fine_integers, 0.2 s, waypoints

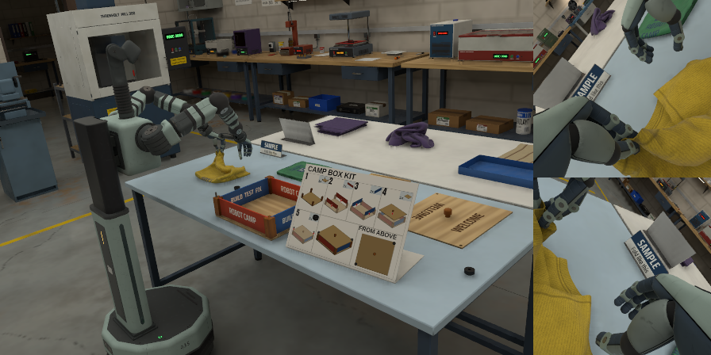R 604 -43 892, -5 10 -99, 91 42 0, 37, tips 13 14 104, 18 64 106, 3 64 105, -11 64 103. L 565 102 900, -4 -9 -99, -94 33 1, 0, tips 12 -32 105, 20 -41 105, 2 -41 105, -10 -38 102. Base. Camera -758 -1953 1613, 58 74 -34, 76 -64 -10
60371,-4334,89229,-16361,-25739,-873,3712,1268,1437,10432,1752,6410,10570,335,6408,10527,-1055,6410,10250,56544,10192,90007,17643,-24893,768,0,1204,-3186,10508,1958,-4051,10506,187,-4108,10549,-1037,-3831,10206,0,0,0

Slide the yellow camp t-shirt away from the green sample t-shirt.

60084,-3729,88551,-16364,-25736,-869,3713,1288,1445,10434,1832,6454,10539,342,6365,10505,-1052,6430,10253,56544,10197,90009,17645,-24890,769,0,1552,-5662,9391,1529,-2627,9791,373,-3422,10198,-1035,-3841,10201,2,-6,0
